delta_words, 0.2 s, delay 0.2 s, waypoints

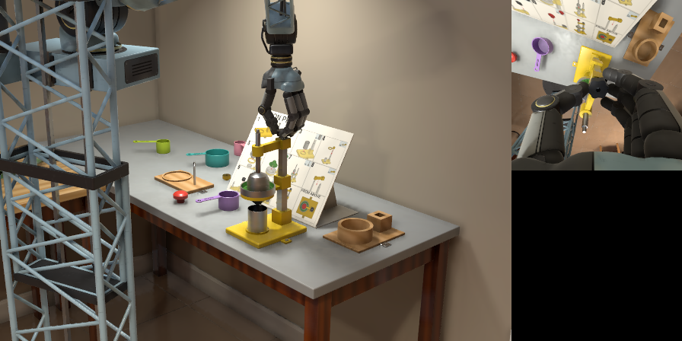R 79 545 1986, 3 100 -2, 83 -4 -56, 30, tips 0 -25 176, 30 18 177, 0 28 178, -30 19 176. Base. Camera 851, 0 32 95, 100 -1 0

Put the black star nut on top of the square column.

R right 1 away 2 cw 39 close 15t500507498i500500500m500488497r500500500 B500500500
